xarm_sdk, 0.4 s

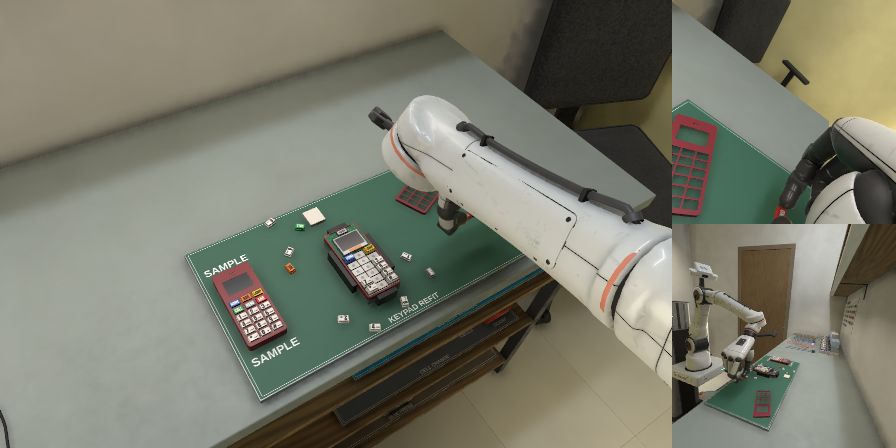R 600 -206 60, 1 -8 -100, 2 -100 8, 0, tips 24 51 155, 26 82 157, 9 62 96, -14 59 85, -30 57 77. Base. Camera 262 267 688, 53 -35 -77, -50 -86 5
arm.set_servo_cartesian([600.0, -205.8, 59.8, 175.6, -0.3, 1.4])
arm.set_gripper_position(0)
arm.move_thumb(24.2, 50.8, 155.2)
arm.move_index(25.9, 81.8, 156.9)
arm.move_middle(9.0, 62.5, 95.7)
arm.move_ring(-13.8, 58.8, 85.2)
arm.move_little(-30.2, 57.0, 77.2)
base.move(0.0, 0.0, 0.0)

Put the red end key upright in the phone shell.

arm.set_servo_cartesian([617.4, -100.3, 57.9, 175.9, -0.2, -2.1])
arm.move_thumb(24.9, 54.6, 153.3)
arm.move_index(26.3, 78.6, 155.0)
arm.move_middle(8.9, 62.5, 95.6)
arm.move_ring(-14.0, 59.1, 85.0)
arm.move_little(-30.1, 57.0, 77.8)
